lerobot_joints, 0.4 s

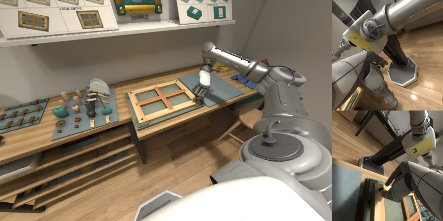R joints 48 76 -38 86 129 -110 -127, 523 -447 67, 9 31 -95, -86 50 8, 6, tips 16 34 134, 17 67 135, 7 46 77, -11 43 71. L joints 15 92 19 131 153 -105 -72, 306 361 218, 0 0 -100, 71 71 0, 104, tips 9 10 133, 25 -112 135, 6 -113 135, -11 -113 131. Torso joints 580. Base. Head -26 46. Camera 126 -36 500, 62 -31 -72, -44 -90 0
{"right_j1.pos": 47.8, "right_j2.pos": 76.0, "right_j3.pos": -38.2, "right_j4.pos": 85.6, "right_j5.pos": 129.2, "right_j6.pos": -109.7, "right_j7.pos": -126.8, "right_grip.pos": 6, "right_thumb_x.pos": 15.8, "right_thumb_y.pos": 34.1, "right_thumb_z.pos": 134.5, "right_index_x.pos": 16.5, "right_index_y.pos": 67.1, "right_index_z.pos": 135.4, "right_middle_x.pos": 7.1, "right_middle_y.pos": 45.8, "right_middle_z.pos": 77.5, "right_ring_x.pos": -10.6, "right_ring_y.pos": 43.2, "right_ring_z.pos": 70.7, "left_j1.pos": 15.0, "left_j2.pos": 91.9, "left_j3.pos": 18.7, "left_j4.pos": 130.9, "left_j5.pos": 152.8, "left_j6.pos": -104.7, "left_j7.pos": -72.0, "left_grip.pos": 100, "left_thumb_x.pos": 8.8, "left_thumb_y.pos": 10.0, "left_thumb_z.pos": 133.1, "left_index_x.pos": 24.9, "left_index_y.pos": -112.4, "left_index_z.pos": 134.9, "left_middle_x.pos": 6.5, "left_middle_y.pos": -112.6, "left_middle_z.pos": 135.3, "left_ring_x.pos": -11.3, "left_ring_y.pos": -113.2, "left_ring_z.pos": 131.3, "t1.pos": 580.2, "forward.pos": 0.0, "left.pos": 0.0, "turn_left.pos": 0.0, "pan.pos": -26.1, "tilt.pos": 45.8}

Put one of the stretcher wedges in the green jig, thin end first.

{"right_j1.pos": 47.9, "right_j2.pos": 76.1, "right_j3.pos": -38.1, "right_j4.pos": 85.6, "right_j5.pos": 129.3, "right_j6.pos": -109.9, "right_j7.pos": -126.7, "right_grip.pos": 2, "right_thumb_x.pos": 16.3, "right_thumb_y.pos": 38.2, "right_thumb_z.pos": 134.5, "right_index_x.pos": 17.0, "right_index_y.pos": 63.6, "right_index_z.pos": 135.4, "right_middle_x.pos": 7.0, "right_middle_y.pos": 47.1, "right_middle_z.pos": 80.5, "right_ring_x.pos": -10.6, "right_ring_y.pos": 43.2, "right_ring_z.pos": 70.6, "left_j1.pos": 15.0, "left_j2.pos": 91.9, "left_j3.pos": 18.6, "left_j4.pos": 130.9, "left_j5.pos": 152.8, "left_j6.pos": -104.7, "left_j7.pos": -72.0, "left_grip.pos": 100, "left_thumb_x.pos": 8.8, "left_thumb_y.pos": 10.0, "left_thumb_z.pos": 133.1, "left_index_x.pos": 24.9, "left_index_y.pos": -112.4, "left_index_z.pos": 134.9, "left_middle_x.pos": 6.5, "left_middle_y.pos": -112.6, "left_middle_z.pos": 135.3, "left_ring_x.pos": -11.3, "left_ring_y.pos": -113.2, "left_ring_z.pos": 131.3, "t1.pos": 580.1, "forward.pos": 0.0, "left.pos": -0.2, "turn_left.pos": 0.0, "pan.pos": -26.1, "tilt.pos": 45.8}
